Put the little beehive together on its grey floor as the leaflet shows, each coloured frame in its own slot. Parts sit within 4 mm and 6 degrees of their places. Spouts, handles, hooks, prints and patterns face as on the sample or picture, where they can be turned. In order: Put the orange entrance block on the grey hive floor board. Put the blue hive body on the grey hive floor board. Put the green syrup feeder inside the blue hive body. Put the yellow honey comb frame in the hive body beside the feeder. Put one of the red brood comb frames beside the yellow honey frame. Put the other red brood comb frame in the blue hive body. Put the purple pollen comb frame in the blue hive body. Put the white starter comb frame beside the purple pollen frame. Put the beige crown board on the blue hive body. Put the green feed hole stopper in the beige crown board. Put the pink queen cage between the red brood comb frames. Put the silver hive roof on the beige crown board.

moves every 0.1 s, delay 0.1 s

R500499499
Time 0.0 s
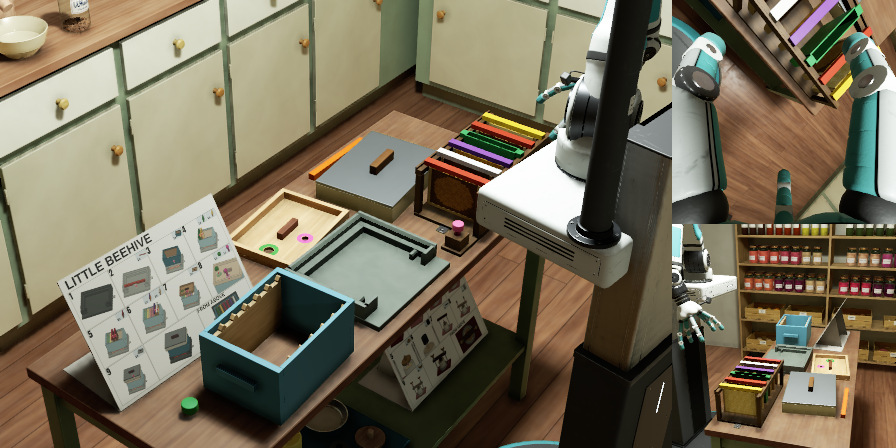C536 R635804770465590526567505574158t500410647i585472647m553573647r447573647l415472647e636661705

B501496501
B503487504
R500500501 B506474509
B509461513
B512450516
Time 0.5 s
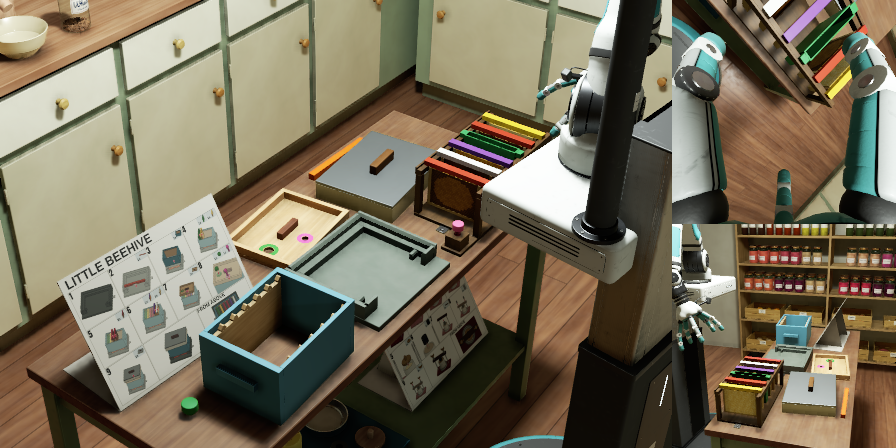C536 R636803776465590526565504576158t500410647i585472647m553573647r447573647l415472647e638661709

B514443518
B515439519
B515438520
B515440519
B513445518
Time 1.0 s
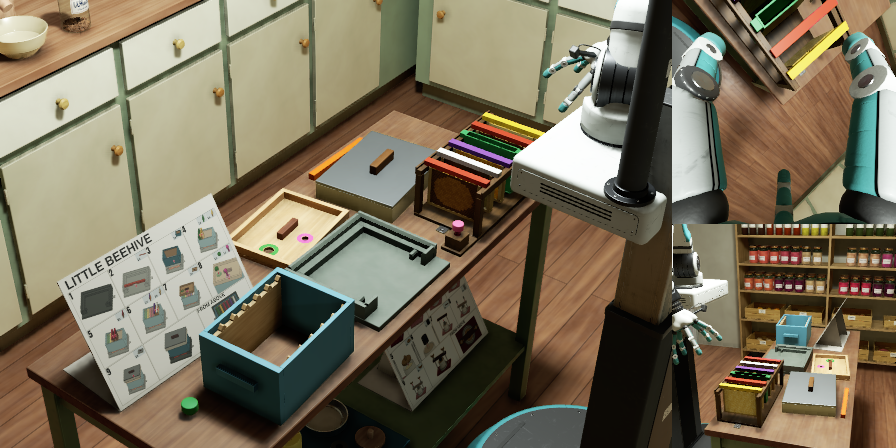C536 R645804805463590523560505580158t500410647i585472647m553573647r447573647l415472647e650661736

B511453515
B509463512
B506476508
B502489504
hold
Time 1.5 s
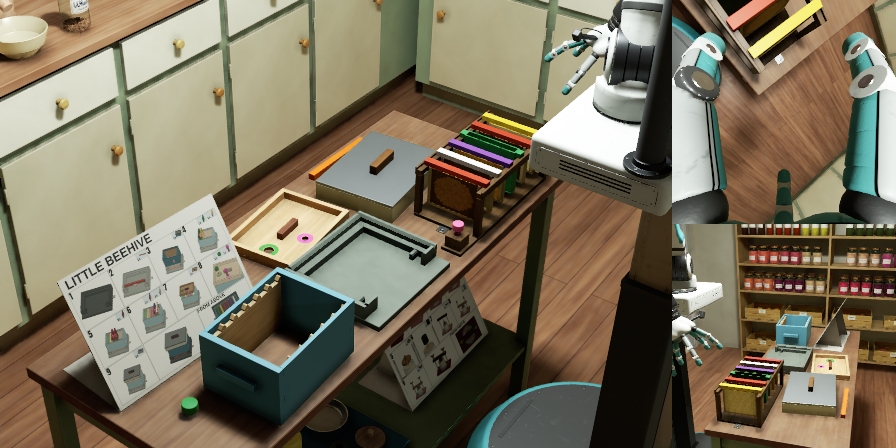C536 R648804823462590521556505583158t500410647i585472647m553573647r447573647l415472647e657661757

hold
hold
hold
hold
hold
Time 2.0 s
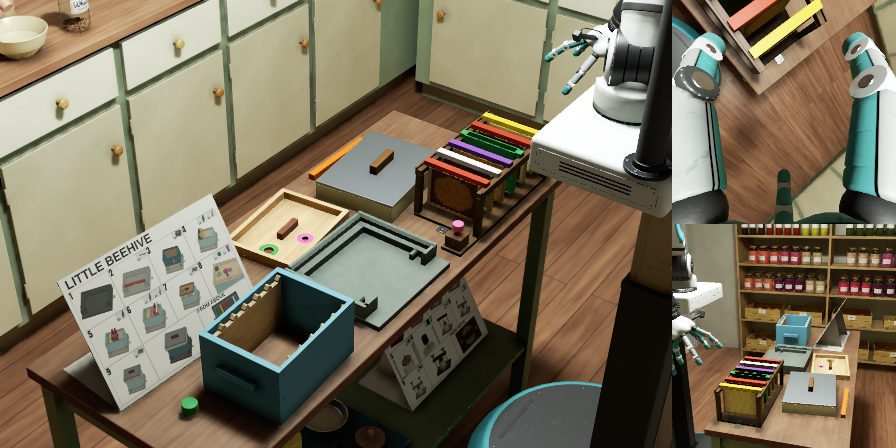C536 R648804823462590521556505583158t500410647i585472647m553573647r447573647l415472647e658661758

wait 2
Ri501500500l499500500
Ri507498497l493498497
Ri514496493l486496493
Ri523493485l477493485
Ri519494487l481494487
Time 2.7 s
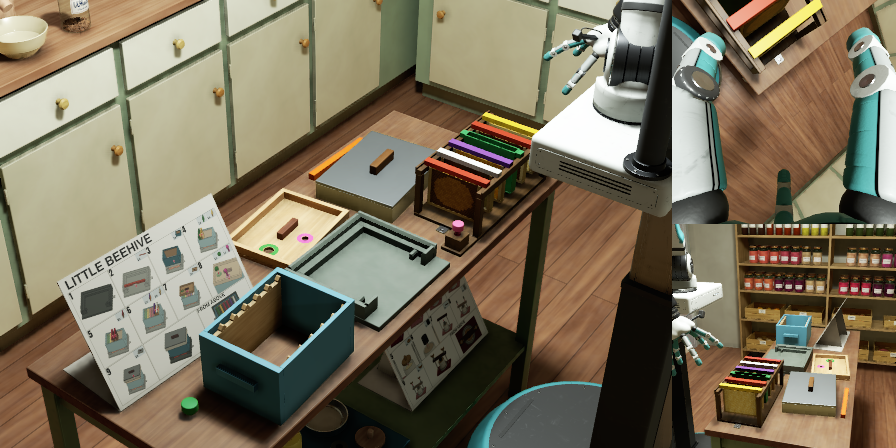C536 R648804823462590521556505583158t500410647i591470644m553573647r447573647l409470644e658661758

hold
Ri507497494l493497494
hold
hold
R498493499t500503500m498498500r502498500
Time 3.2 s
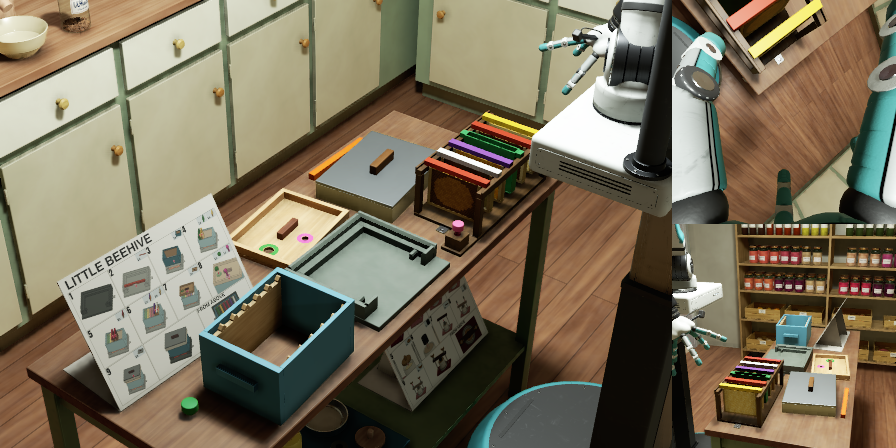C536 R648804823462590521556505583158t500410647i611464630m553573647r447573647l389464630e658661758

R495487499501498499500t500506500i501500499m496495500r504495500l499500499
R483481498502494498500t500509500m495493500r505493500
R471479496504490497500t500510500m494492500r506492500
R460482496505486495500t500510500m494491500r506491500
R454488495505483494500t500507500m494491500r506491500
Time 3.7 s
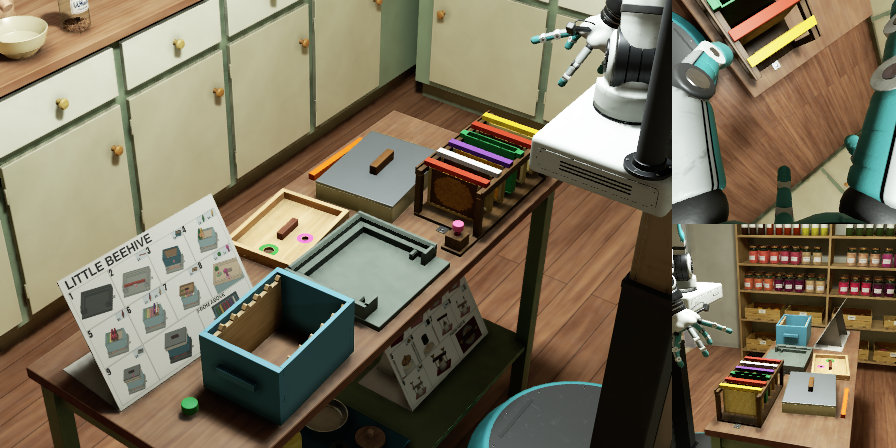C536 R642797822463590521550500587145t500419647i613463629m547565647r453565647l387463629e653657751

R452493496506482494500t500505500m494491500r506491500
R452495496506483495500t500505500m494491500r506491500
R453497496505483495500t500506500m494491500r506491500
R453498496505482495500t500507500m493491500r507491500
R453498496505482495500t500508500m493491500r507491500
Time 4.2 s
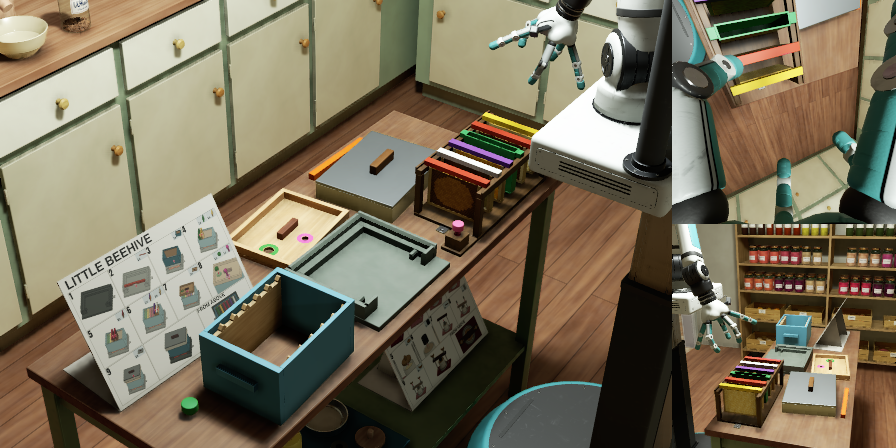C536 R617793820467593519520487597117t500430647i613463629m538552647r462552647l387463629e644655746

R453498496505483496500t500508500m493491500r507491500
R453498496505483496500t500508500m493491500r507491500
R453498495505482495500t500508500m493491500r507491500
R453498496505482495500t500508500m493490500r507490500
R453498496504482496500t500509500m493490500r507490500
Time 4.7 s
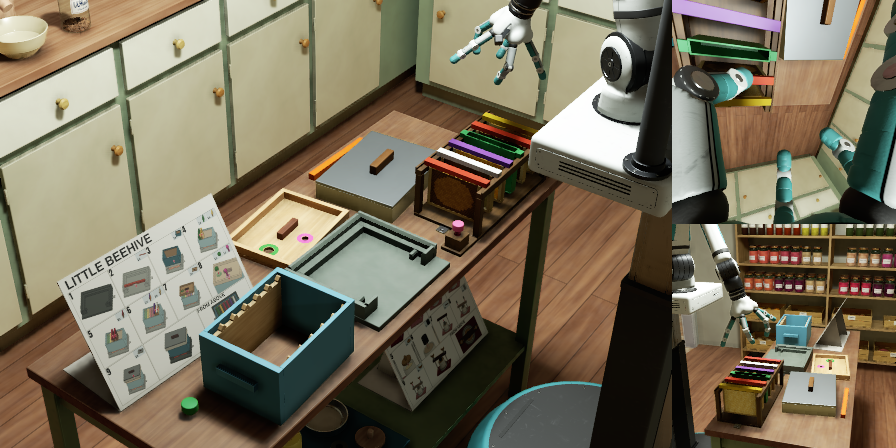C536 R591793818471594517486478596087t500442647i613463629m528539647r472539647l387463629e635656747

R453498496504482496500t500510500m493490500r507490500
R453498496504482495500t500511500m493490500r507490500
R454498495504483495500t500511499m493490499r507490499
R454498495504482496500t500511499m496495499r504495499
R454499496504482496500t500511500m497496500r503496500
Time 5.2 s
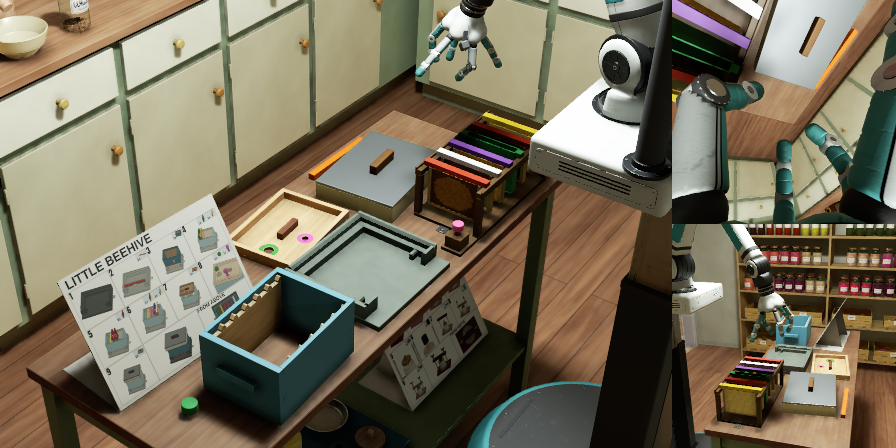C536 R566793817475596515453474584054t500457647i613463629m518525647r482525647l387463629e623660750

R454500496504482496500t500512500m498498500r502498500
R454503496503482496500t500511500
R454506496503482496500t500505498i498501502m496494498r504494498l502501502
R459512496503484497500t500501500i500500501m500499500r500499500l500500501
R466517496502487498500t500501500
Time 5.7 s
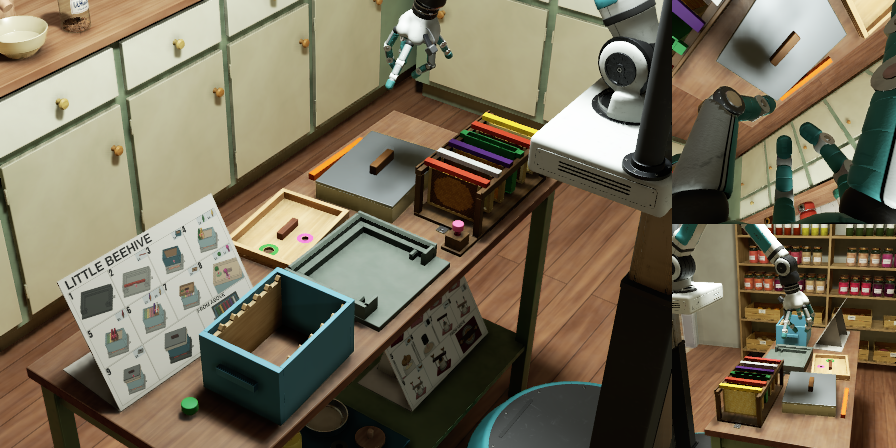C536 R541794815478597513426475562035t500473646i613463629m514520646r486520646l387463629e610667753

R480517498501491499500t500507498i498500502m497496498r503496498l502500502
R492514500501496499500t500500501i499500500m501501500r499501500l501500500
R499507500t500501500i501500499m499500500r500500499l499500499
Rt500498501m502503501r498503501
R502499500500500501500
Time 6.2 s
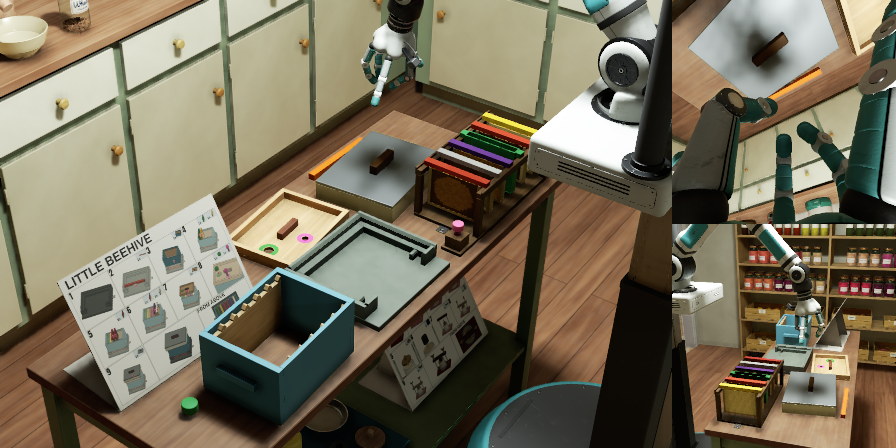C536 R530802814480597513417476551031t500475646i610464632m514518646r486519646l390464632e601673756

Ri504499496l496499496
Ri503499497l497499497
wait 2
R502498500
hold
R502498500
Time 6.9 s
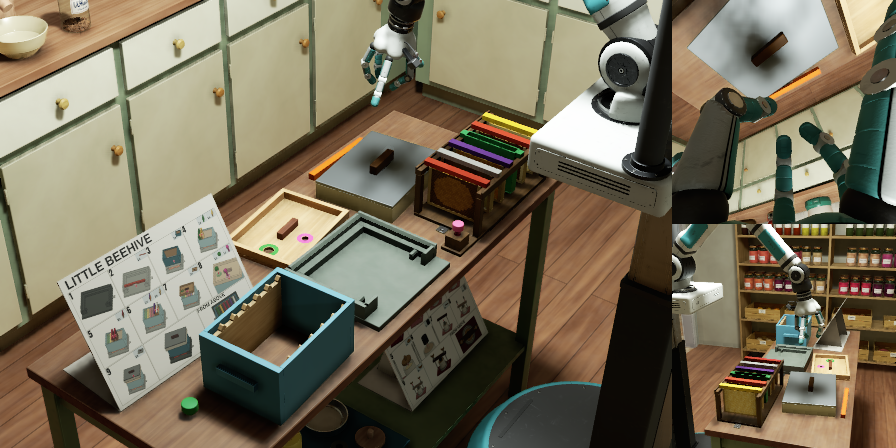C536 R530802814479597513417476551034t500475646i611464631m515520646r485520646l389464631e601673756

hold
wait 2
R502501500
R502505500e499506500
R501511500e500513500
R501517500e500519500
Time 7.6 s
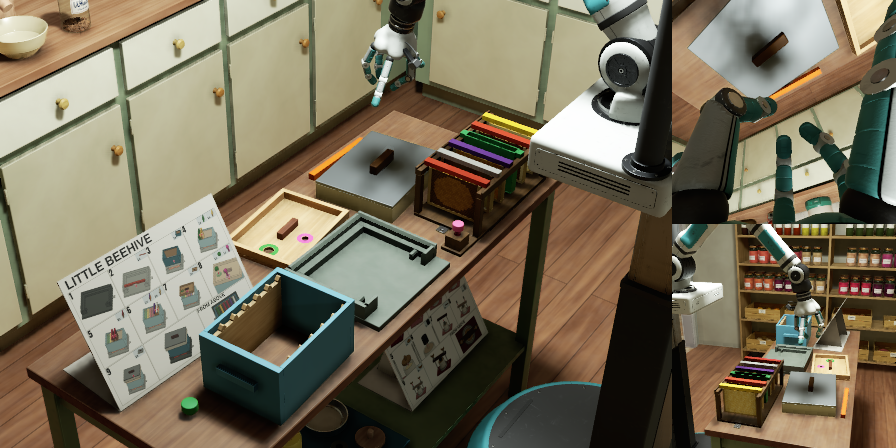C536 R531803814479597513417476551034t500475646i611464631m515520646r485520646l389464631e601674756

R501522500e499522501
R501525500e498524502
R501524500e498524501
R502521500e499522500
R502520500e500521500
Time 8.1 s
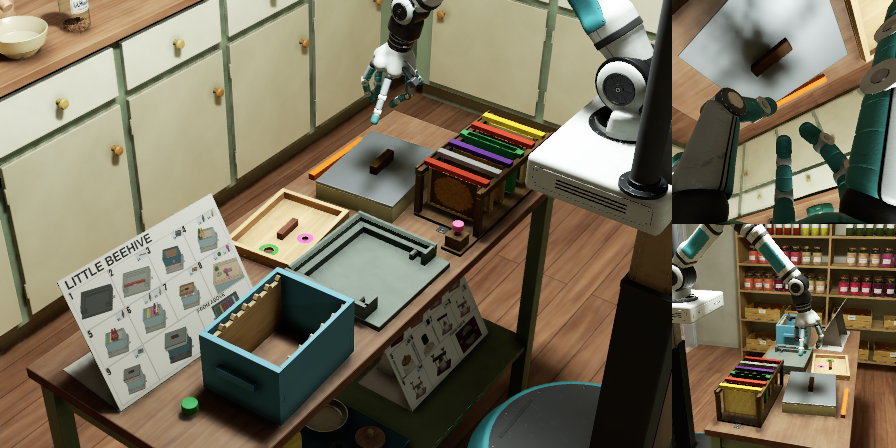C536 R530815814479597513417476551034t500475646i611464631m515520646r485520646l389464631e601685757

R501520500e499522500
R501521500e499522500
R501520499e499522500
R502520500e500521500
R502519500e500521500
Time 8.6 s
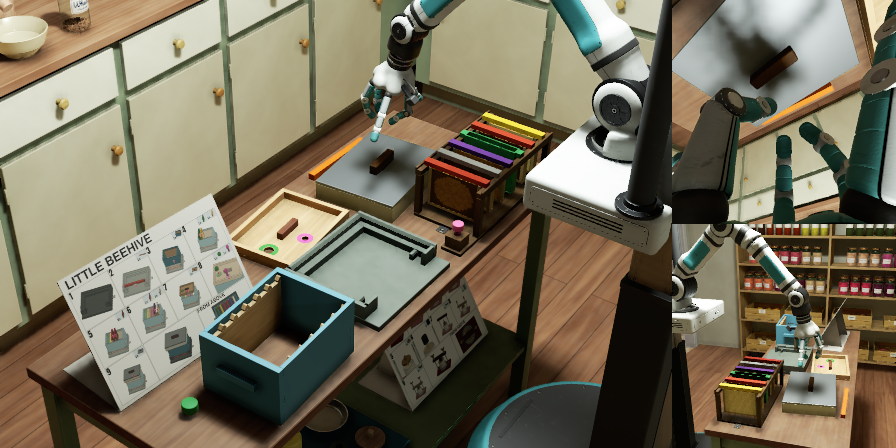C536 R530826814479597513417476551034t500475646i611464631m515520646r485520646l389464631e601697757

R501518500e500521500
R501520500e499522500
R501520500e499522500
R501520500e500522500
R501517500e501521499
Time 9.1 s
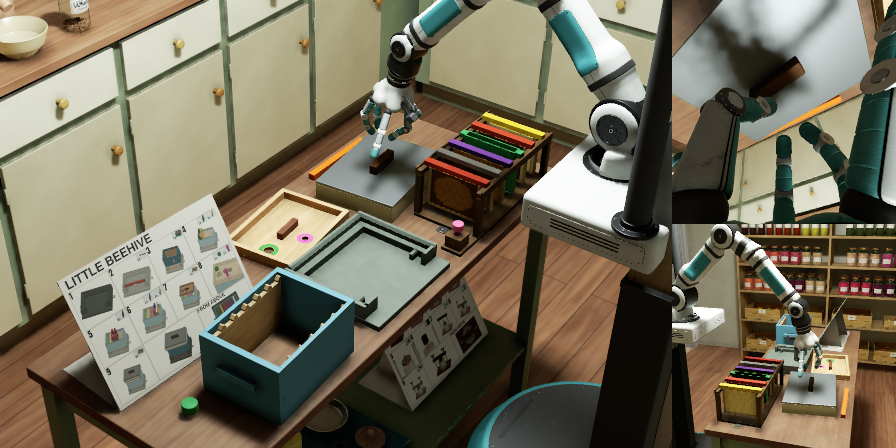C536 R531837814479597513417476551034t500475646i611464631m515520646r485520646l389464631e601708757

R501512500e502517498
R501505500
hold
hold
hold
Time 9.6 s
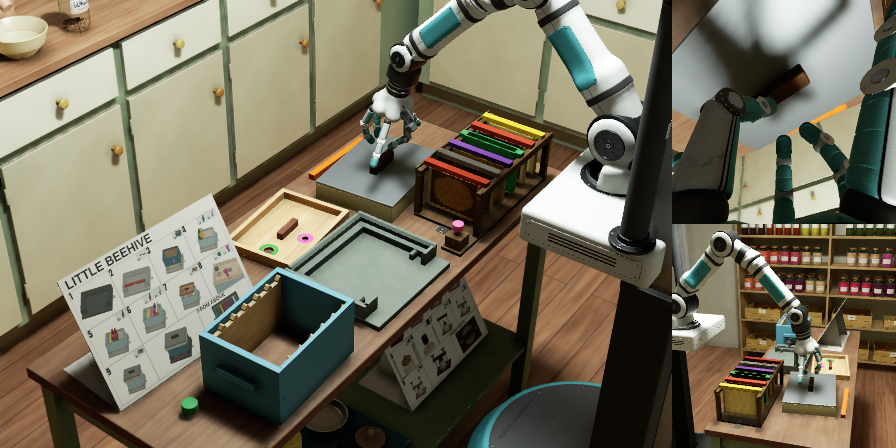C536 R530843814479597513417476551034t500475646i611464631m515520646r485520646l389464631e602714756

hold
R502504500
R502509500
R501517501
R501522502
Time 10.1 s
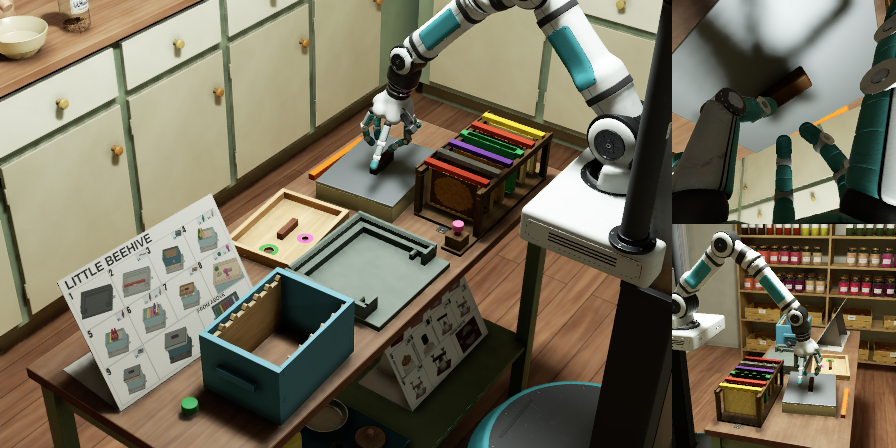C536 R531845814479597513417476551034t500475646i611464631m515520646r485520646l389464631e601715757

R501522501
R501518500
R501514500
R501511500
R501505500
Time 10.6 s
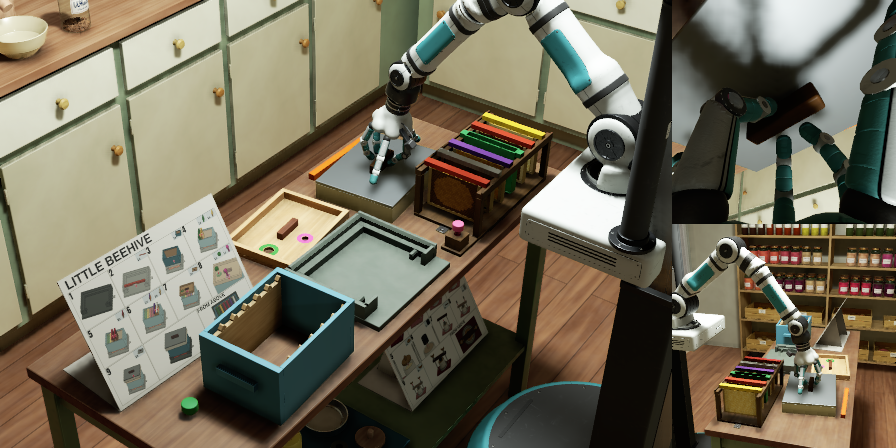C536 R531855815480597513417476551034t500475646i611464631m515520646r485520646l389464631e597721761

hold
hold
hold
Rt500502500i502499498m498497500r502498500l498499498
Rt500504500m497496500r503497500
hold
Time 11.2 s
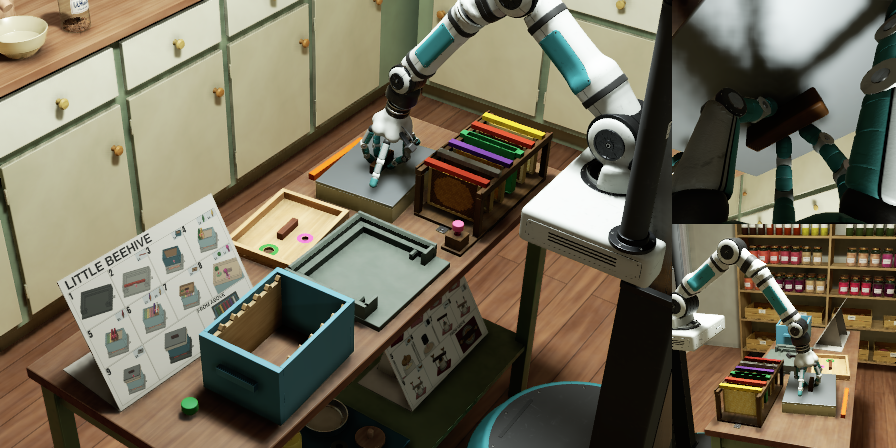C536 R531857815479597513417476551032t500476646i612464630m514519647r486520646l388464630e596721761

Rt500504500m497496500r502496500
Rt500504500m497496500r502496500
Rm497496500r502496500
Rt500504501m500500499r499500500
Rt500504498m497495497r503496498
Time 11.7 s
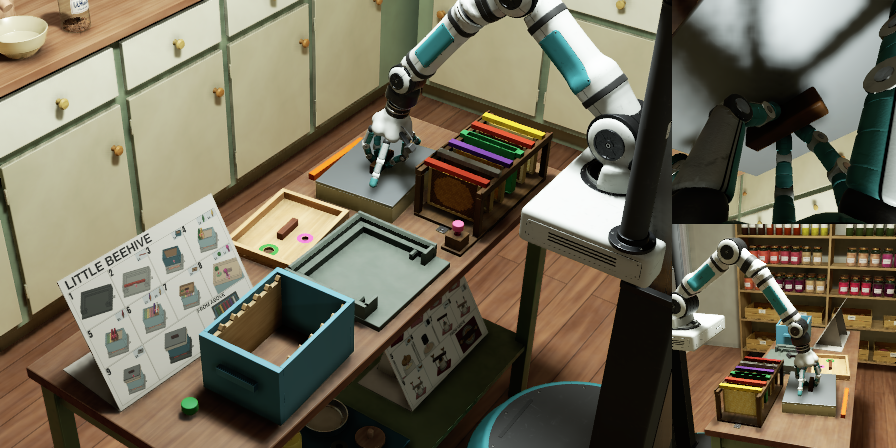C536 R530857815479597513417476551022t500481647i613463629m511516647r489516647l387463629e596721761

Rt500513492i497501503m493488492r508489493l503501502
Rt500521485i494502505m488481487r513482487l506502505
Rt500522485i492503507m487480486r512481486l508503507
Rm489480487r509481488l506502505
R501495500i494502505m491480487l504501503
R501490500i494502505m492480488r507481488
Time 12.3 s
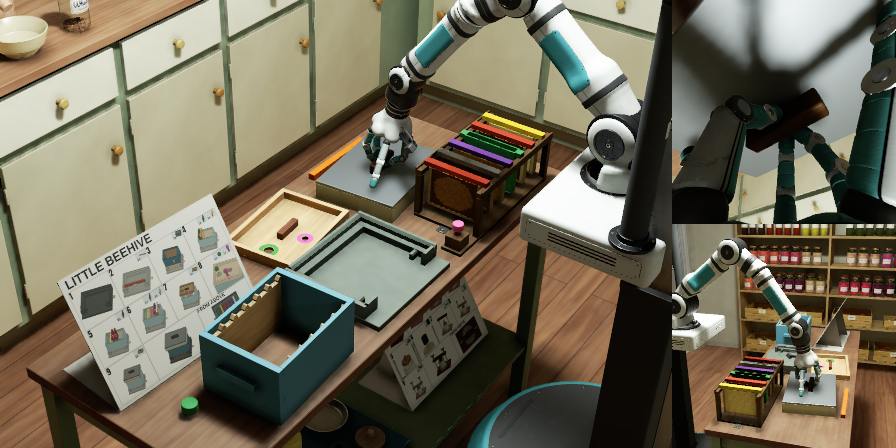C536 R531857815480597513417476551017t500484645i606466635m507515645r493515645l397467638e596722761

R505485504i494502504m493480488l502500501
R511481511500501500500i497501502m493481488
R518482519499502499500
R524488526499502499500t500523485i497501502m494482489r506483490
R527494530499502499500
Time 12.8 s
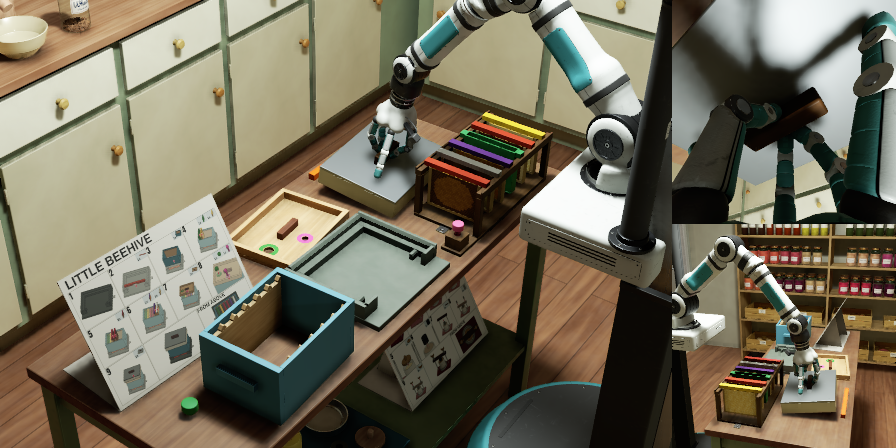C536 R535851819481597512418477552015t500483645i600468640m507513645r493513645l404468642e600719761

R527497532499503498500
R527497531499503498500
R528497530499502498500t500523484m495481489r505482489l496499498
R527498529499502498500
R524500527500503498500
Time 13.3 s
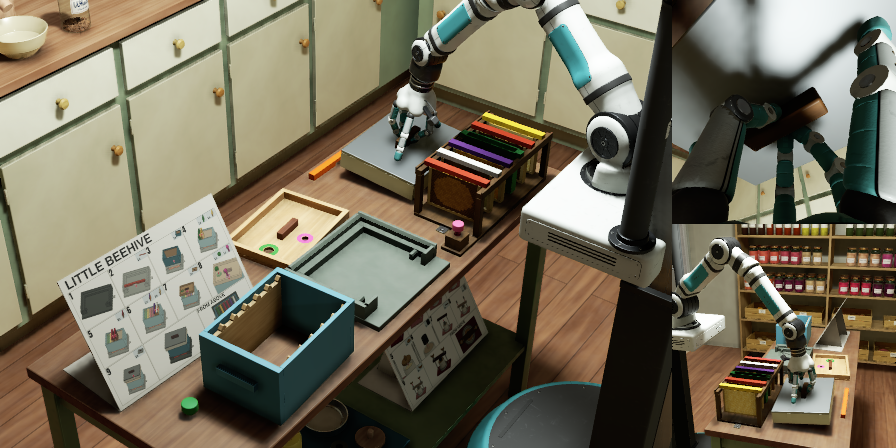C536 R549851835484598510419481556015t500482646i597469642m507513645r493513645l404468642e606720769

R519503521500502499500
R512507512t500524484m496481489r504482489l501501501
R506509504
R502509500
R501505499m497480489r503482490l499500499
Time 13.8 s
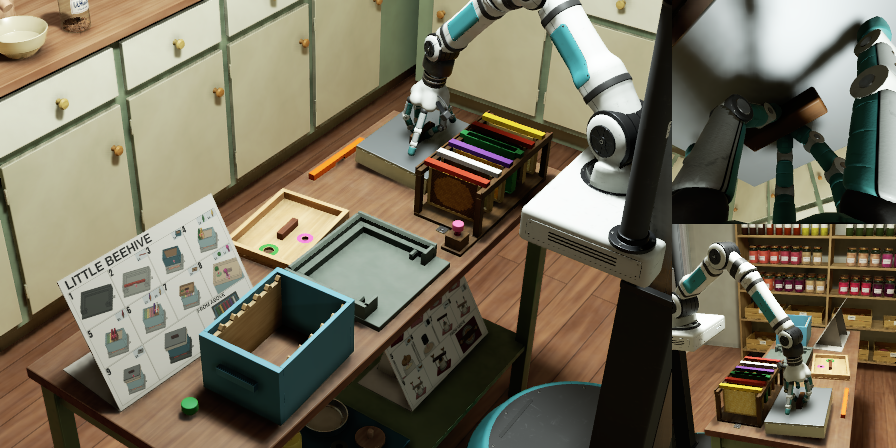C536 R557855844486599510420483558015t500482646i597469642m507513645r492512645l401468641e608724775

hold
R501498499
hold
Rm498480488r503481489
R500500500500500500500t500512493m497491495r503491495l498499499
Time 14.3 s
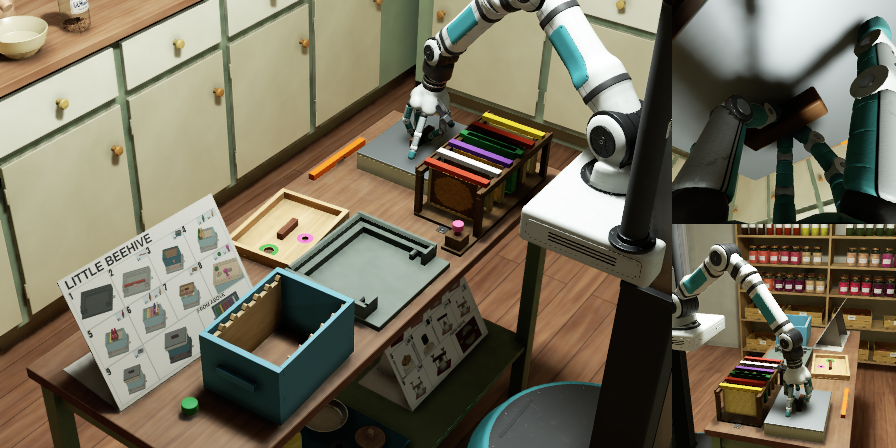C536 R557857844486599510420483558016t500483645i597469642m507513646r492513645l404469643e608726776

Rt500499500m499500500r500499500l499500500
Rm501500500r499500500
R501500499m501500500r499500500
Rt500500499m501500500r499501500
Rt500499500i501500499m502501500r498501500l498499498
Rt500496500i502499499m504504500r496504500l496499498
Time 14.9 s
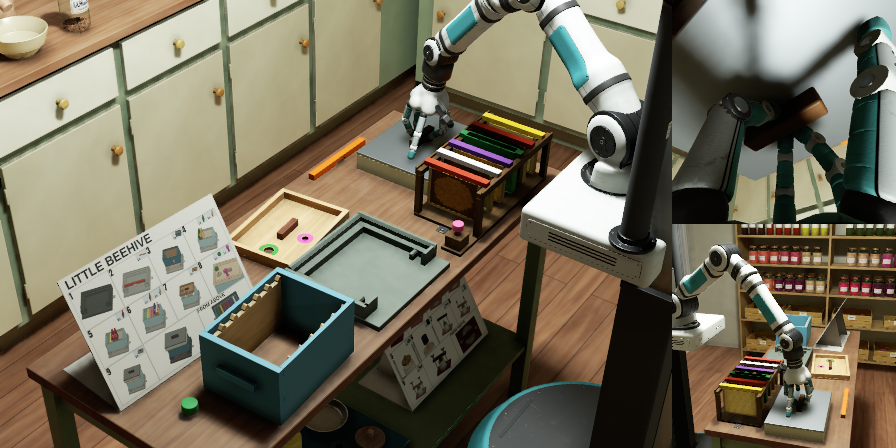C536 R557857844486599510420483558020t500480646i596469642m508515646r491515646l405470644e607726776

Rt500496500m504504499r496504499
Ri502499499r498503500l495498497
Rt500499500i506498496m503502500r498502500l491497494
R501496499t500500501r499501501l492497494
R502490499i510497492m502501501r498501501l489496491
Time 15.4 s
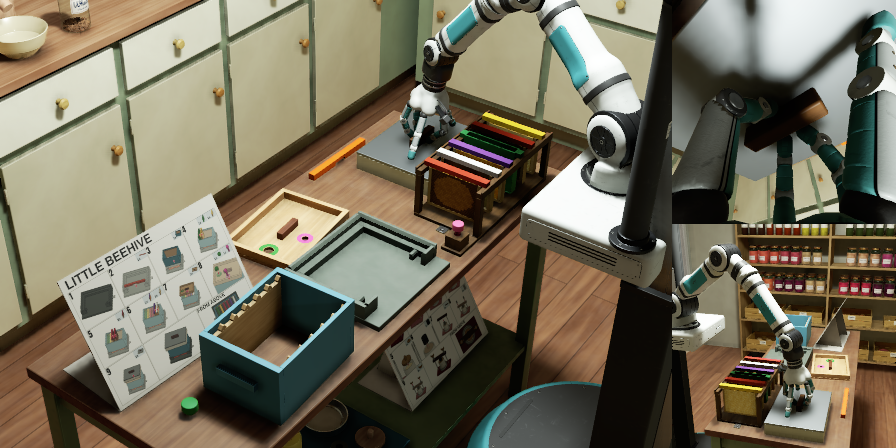C536 R557857844486599510420483558030t500476646i601467639m512519646r487519646l399468640e607726776

R499482499501500501500i509497492
R494473499502500502500
R483473496504500503500i507498494l496499496
R469480493507501506500l497499497
R458491490509501508500l497499497
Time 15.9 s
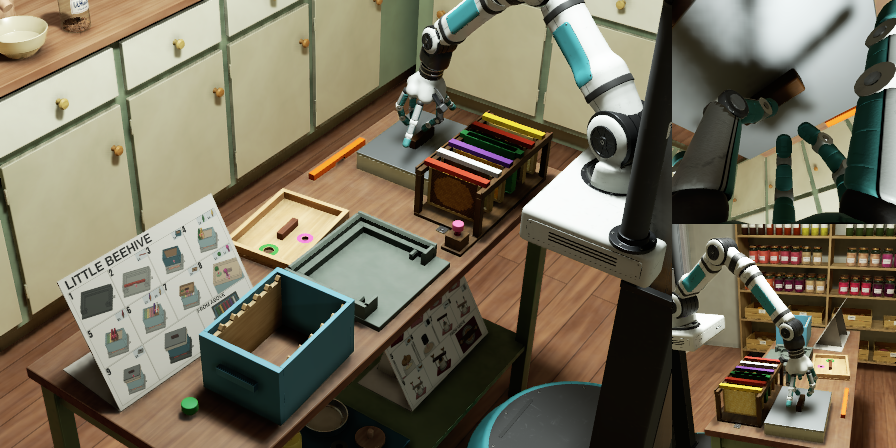C536 R552847843483597514421478557032t500476647i608465633m514520646r486519646l390465632e609721771

R453499490510501509500i503499497
R452504490507501507500
R451505491l497499497
R450505492499500499500i502499498l497499497
R451505491495500495500
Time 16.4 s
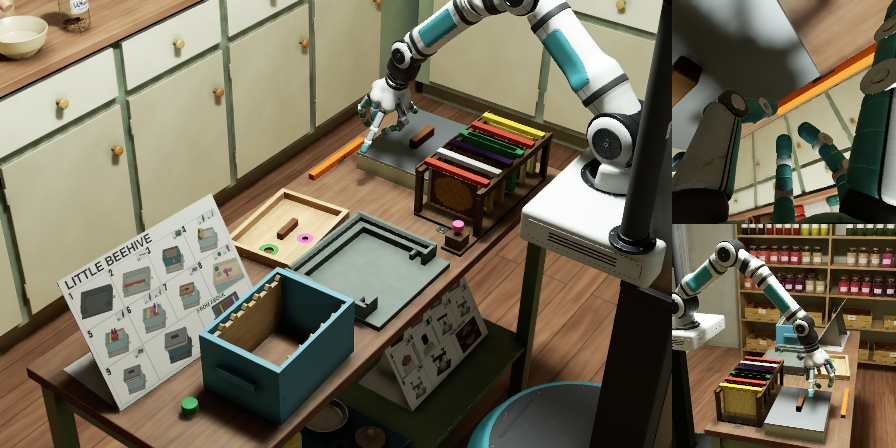C536 R526847839474593525425464555032t500476647i611464631m514520646r486519646l389464631e600723767

R454506492493501493500
R460508494492501492500i501500499
R465510495491500492500
R471515495492500494500
R477522497494500495500
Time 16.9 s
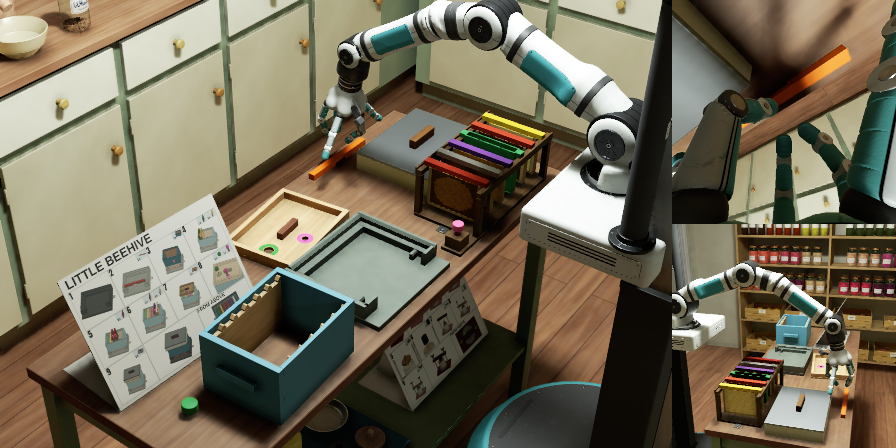C536 R504852836487598512422483560032t500476647i613464629m514520646r486519646l389464631e584744769

R487521498496500497500
R495515499
R500506500
hold
hold
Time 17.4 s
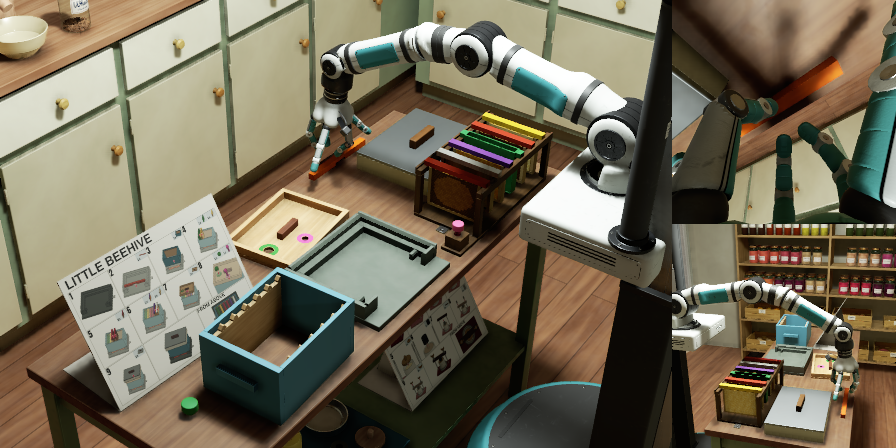C536 R499861834491599507421489561032t500476647i613464629m514520646r486519646l389464631e579760771

R501504501
R501510501
R501516501
R501517500
R502515500
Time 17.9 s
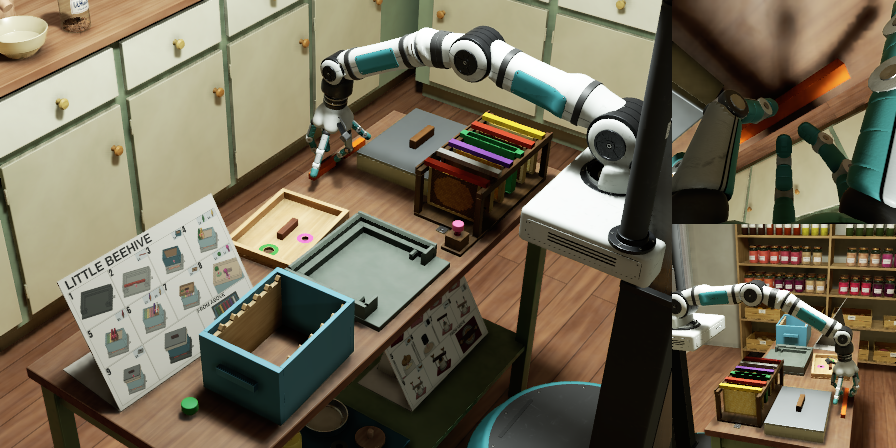C536 R498866835491599507421489561032t500476647i613464629m514520646r486519647l389464631e578763772

R501511500
R501506500
hold
hold
hold
Rt500503500m499497500r502497500l499499499
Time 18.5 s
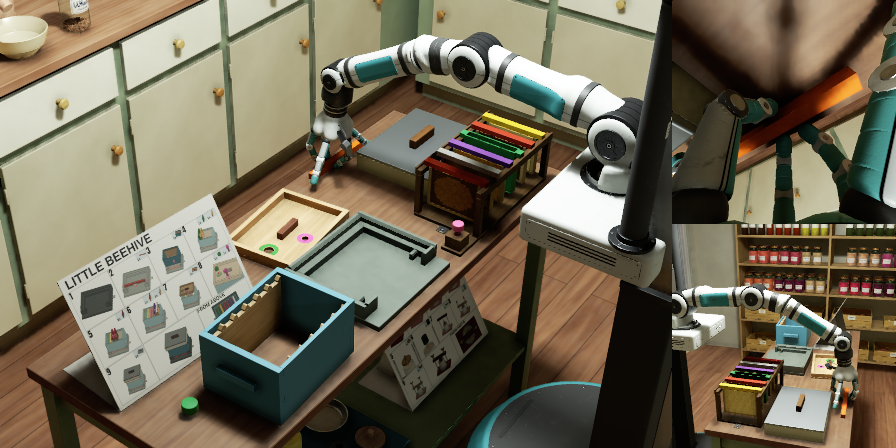C536 R498870835491599507421488561032t500476647i613464629m514520646r486519647l389464631e578767772

Rt500505500m498496500r503496500
Rt500505500
Rt500505500m497496500r503496500l499500499
Rt500501500m499500500r500499500
Rt500507496i498500502m496495497r504495497l501500500
Rt500514492i495501505m492489493r508489493l503501502
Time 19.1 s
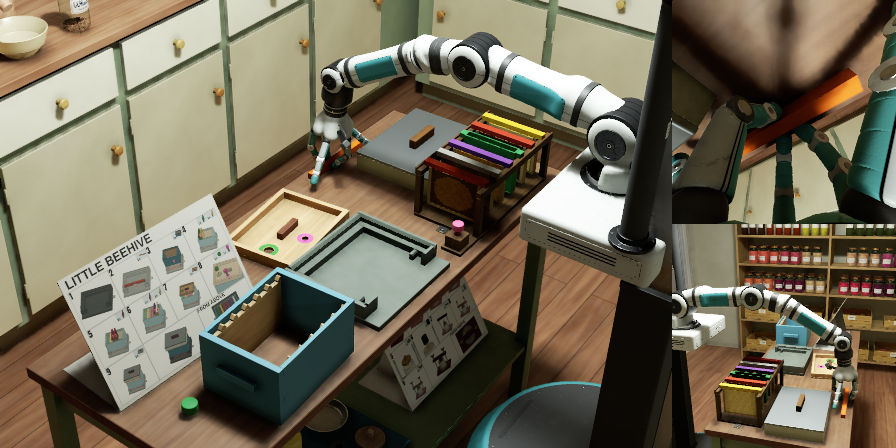C536 R498870835491599507421488561021t500482647i613464629m511515647r489515647l388464630e578767772

Rt500520488i494502505m490485490r511485490l505502504
R501496500t500520487i494502505m490485490r510484489l505502504
R501490500t500520487i494502505m493485491r507485490l504501503
R502480498i494502505r506485491l502501501
R503469495t500519488i494502505m495486492r505485491
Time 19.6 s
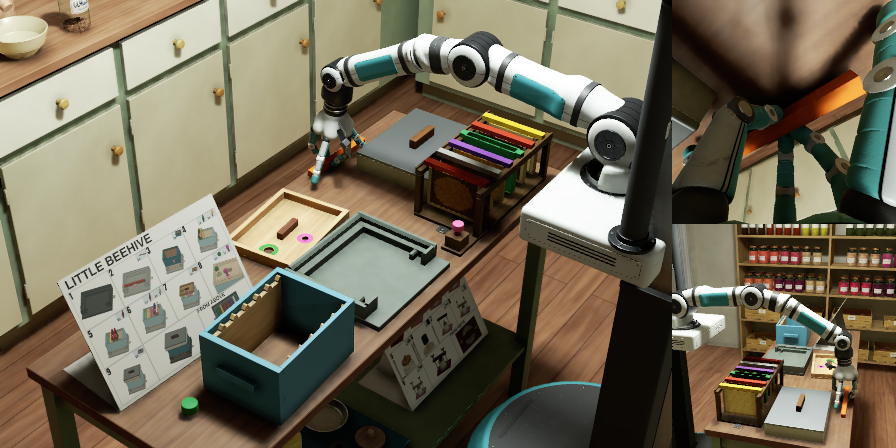C536 R498869835491599507421488561014t500485645i606466635m507513644r493513645l399467639e578766772

R504461487i494502504l499500499
R507461475t500518489m496486493r505486492
R509467464i498501501r504486492l497499498
R511475455i497501502m497486493
R513484451i495501503r503486492
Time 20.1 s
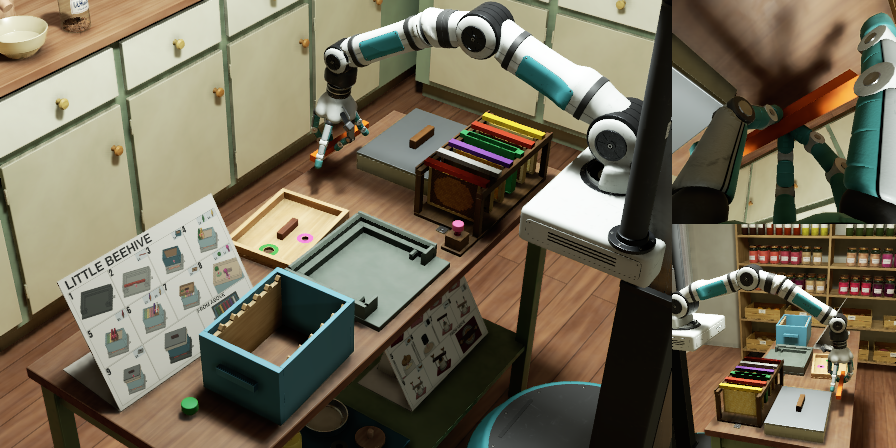C536 R501852825491599508421488561014t500484645i598468641m507513645r493513645l404469643e581745766

R513490449
R513494448t500517490i498501501m498487493r502486493
R514497447i499501500
R514499446i499501500m499487493
R514499446t500517490i498501501m499487494r501487494
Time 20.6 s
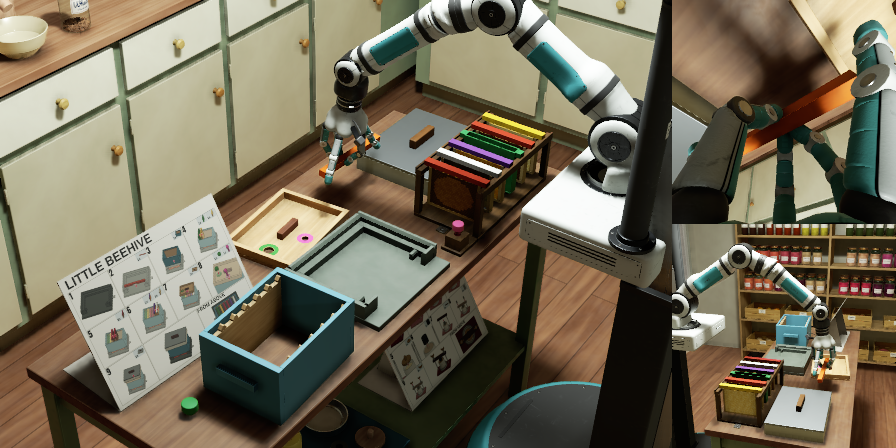C536 R507847798491599508421488561014t500484646i594470643m507513644r492512645l403469642e586726752

R514498447i496501502m500488494
R514498447
R514499447
R514499447t500517490m501488495r500488495
R514499447
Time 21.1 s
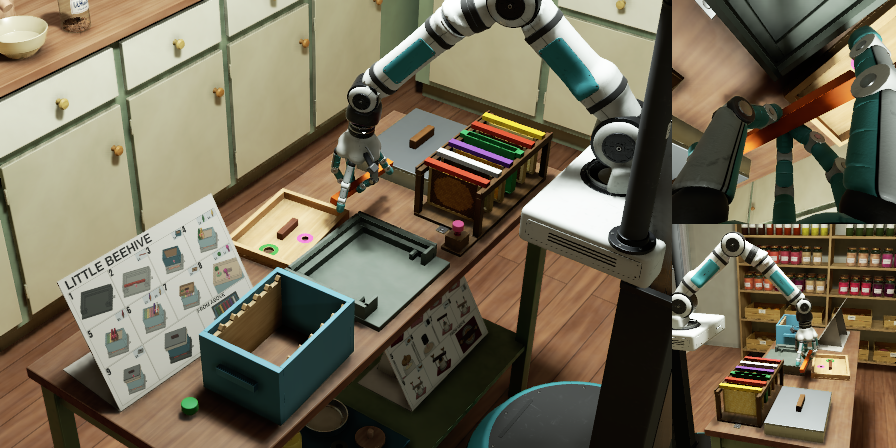C536 R513847769491599508421488561014t500483646i590471645m507512644r492512645l403469642e590715738

R513499447
R513499446
R514499446m502488495r498488495
R514499447t500516490
R514500448
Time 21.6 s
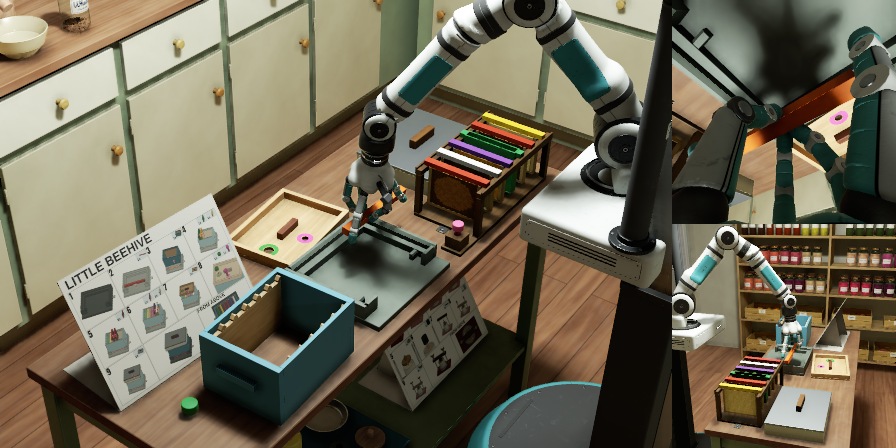C536 R519847740491599508421488561014t500483646i590471645m507512644r492512645l402469642e594709725

R513503448m503489496r498488495
R513506449
R512510453t500518489r498488495
R511515460
R508518472
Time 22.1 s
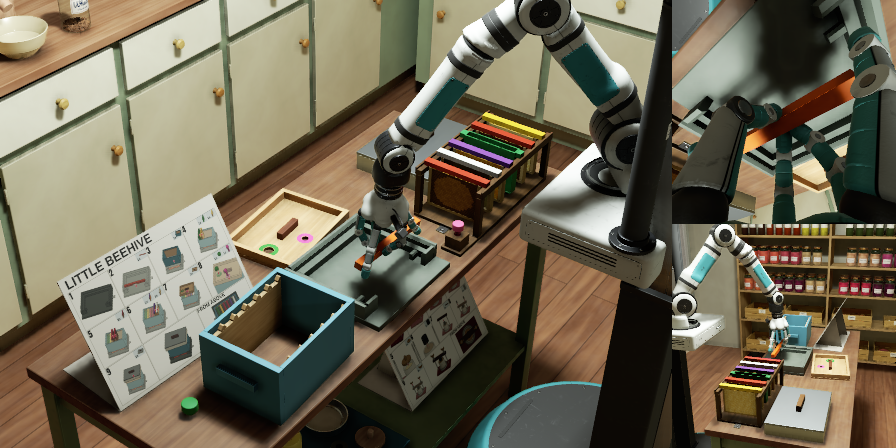C536 R525850713491599508422488561014t500483646i590471645m508512644r492512645l402469642e595708713

R505516485
R502510495
hold
Rm504488496r497488495
hold
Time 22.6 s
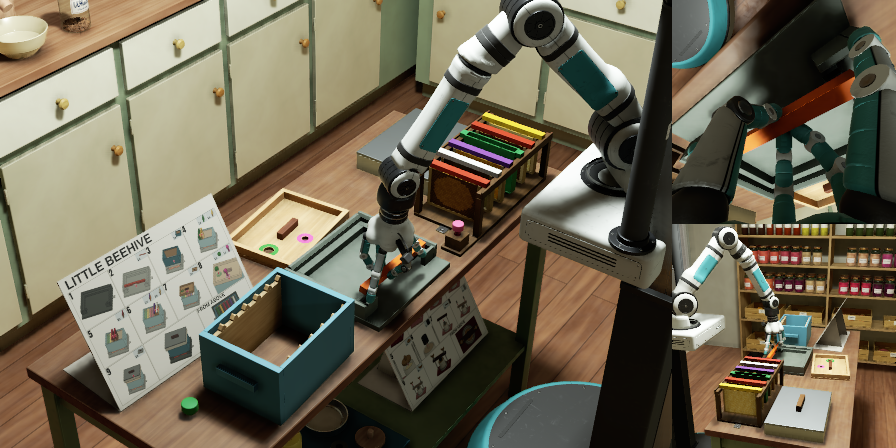C536 R527857705491599508421488561014t500483646i590471645m508512644r492512645l402469642e592711709

hold
Ri509497495m502489495l495498496
Ri510497494
Ri510497494r499488495
Ri509497494m501488495l495498496
